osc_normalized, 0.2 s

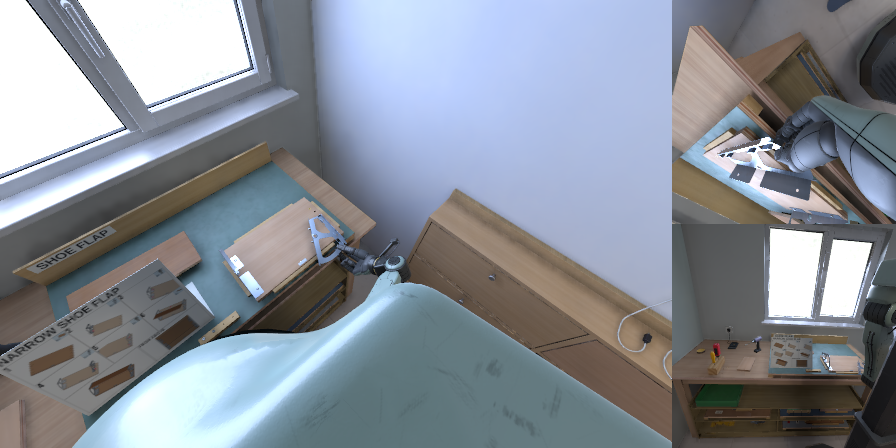R 357 -446 63, 100 8 0, 0 0 -100, 0, tips 20 51 148, 32 65 149, 8 65 150, -13 50 70. Base. Head -52 55. Camera 74 -57 933, 35 -45 -82, -79 -62 0

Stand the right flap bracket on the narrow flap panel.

[0.006, 0.011, 0.031, -0.055, 0.050, 0.000, 1.00, 0.000, 0.000, 0.000, 0.000, 0.000, 0.000, 0.000, 0.000, 0.000, 0.000, 0.005, -0.008, 0.000, 0.000, 0.000, 0.000, 0.000]
